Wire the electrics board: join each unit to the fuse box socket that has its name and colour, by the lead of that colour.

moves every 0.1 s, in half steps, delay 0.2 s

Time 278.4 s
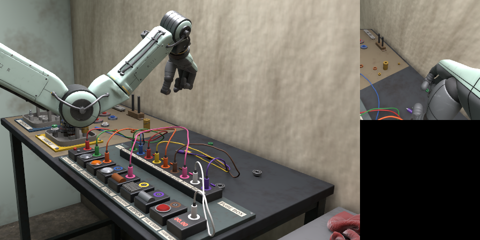C516 R497568557477597511549502587020t522529628i522584631m508553589r487548579e434561493

R538602517
R535602515
R529604513
R521604506
R504592493
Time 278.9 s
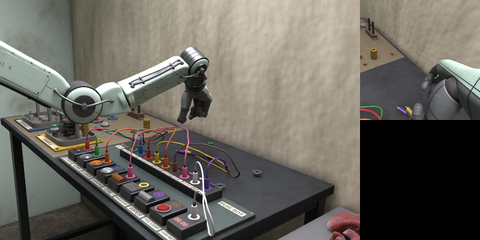C516 R509593563477597511549501587020t522529628i522584631m508553589r487548579e435559493

R488572483
R487542487
hold
R500500500
hold
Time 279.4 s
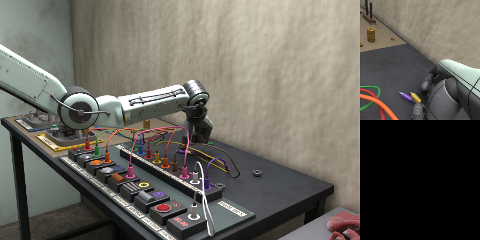C516 R510615561478597512549500587020t522529628i523584631m508553589r487548579e433563491

hold
hold
R487504509499502497500t500503501i501496500
R473510518497504496500t500504501i501495500
R464518522496504494500t500504500i501495499
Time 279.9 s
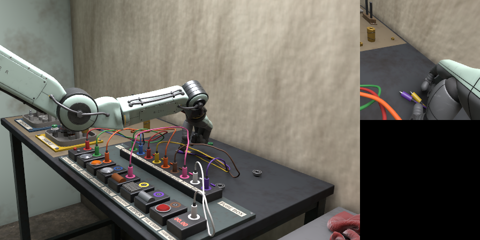C516 R510615561479597512550500587020t522529628i523584631m508553589r487548579e433564491

R467518521496502494500t500503500i500497500
R477524515i500498500
R487524507t500502500
R493518496t500501499i500496499m500500499r500500499
R497508487501498498500t500499500i500499500m499500500r500500501
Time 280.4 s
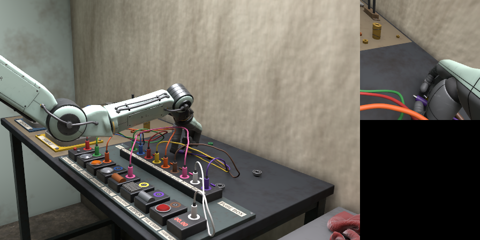C516 R502620566483598510551500586012t522534629i523578631m508553589r487548579e425571493

R502500483501492498500t499500500i500501500
R505498480500488500500m500500501r500500501
R509498482500486500500t500501500
R511500483500486500500
R511502492499490502500
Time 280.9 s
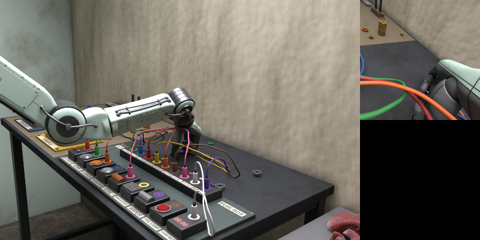C516 R502622562484598509546499589011t522535629i524578631m508552590r487548580e425572491

R508502502499494502500
R505500503
R502500501
hold
hold
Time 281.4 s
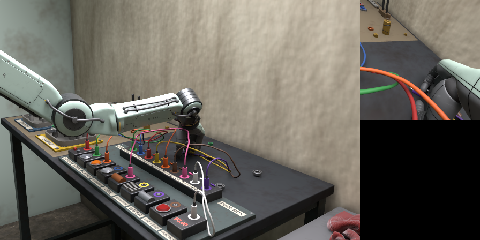C516 R505622561482598507539500592011t522535629i523578631m508552590r487548580e429567491

R498500504500512500500t500501500i500498500
R499500506500520500500t500505500i500495500
R498504504501514498500
R499506502t500503500i501495500
R500506500500502500500i501495500
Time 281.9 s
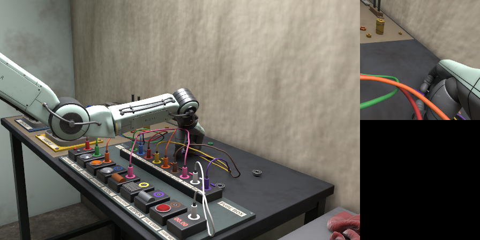C516 R504622562483598509548500588007t522538629i524575631m508552590r487548580e427570491

Rt500501500i501495500
Ri500495500
Rt500498500i499500500
Rt500504498i500496497m500500498r500500498
Rt501510495i502491494m500499496r500500496
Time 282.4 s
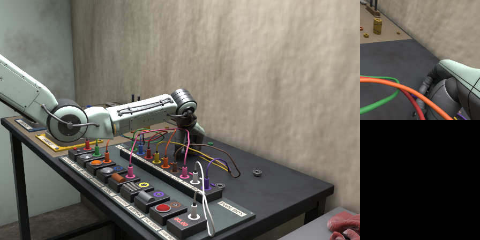C516 R505622562484598510549499587002t522540628i524569631m508552590r487548580e426571491

Rt502515493i503486492
R500500500i503488494m500500496r500500496
R500498500t502514495i502487494m500500496r500500497
R500496500t502512496i500488495m500500496r500500497
R500490500t502507498i499492497m500500496r500500497
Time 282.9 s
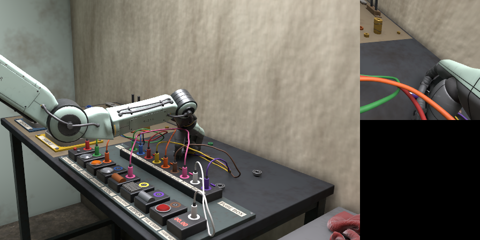C516 R505622562484598510549500587000t522542627i528567629m508552585r487548575e426571491

R500484500t502504498i501494497m500500496r500501497
R500474500m500500496r500501497
R500470500t501505498m500500497r500501497
R500480500t501506498m500501497r500501497
hold
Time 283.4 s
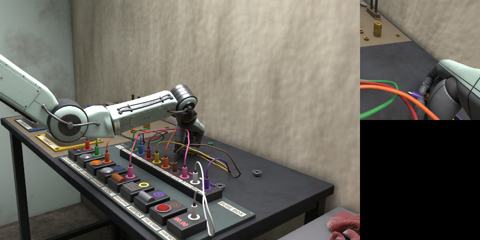C516 R504618562484598510549500587000t523541628i525567630m508552578r487549571e426571491

hold
Rm500501499r500502499
R500496500
R498472499499496493500
R496446494500492482500
R496426482501488476500t501507497
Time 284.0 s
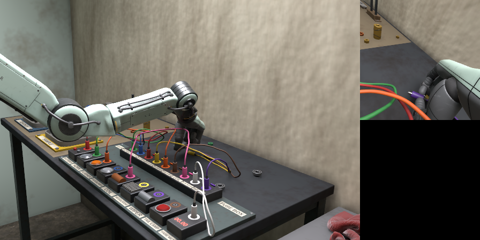C516 R505616562483598510549500587000t522541628i525567630m508554575r487552567e426571491

R493414470501486471500t501508496i501492495
R494408463502486470500t502510496i502491495
R492410458502486470500t502511495i502489494
R491412451502486470500t502513494i502488493
R490416444502486470500t502514494i502486492
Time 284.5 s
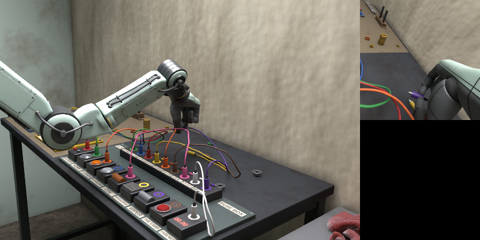C516 R504596556506599510538488592000t522542627i525567630m508554575r487552567e422576488

R488426436500486469500
R486438426501486467500t503515494i503485492
R485456414501484467500t503515493
R483472409500484469500
R481484403502486470500
